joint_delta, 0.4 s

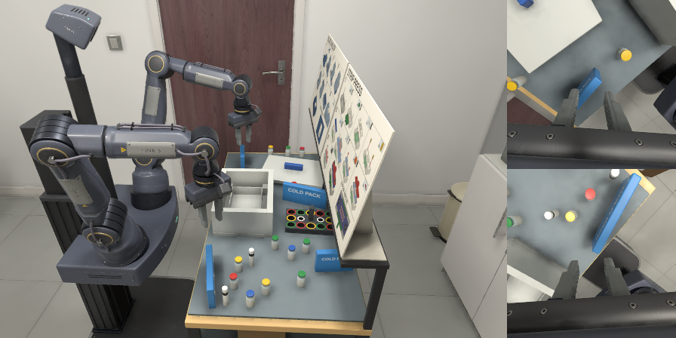R joints -6 4 4 96 -20 84 60, 389 -249 182, 0 0 -100, -74 -68 0, 34. L joints -1 10 1 93 -21 78 -44, 425 278 149, 0 0 -100, -77 -64 0, 34. Torso joints 432. Base. Camera 559 -954 774, -7 85 -52, 100 7 -2

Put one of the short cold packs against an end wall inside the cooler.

R515487478516500482623500 L541492497541496452307500 B500500500
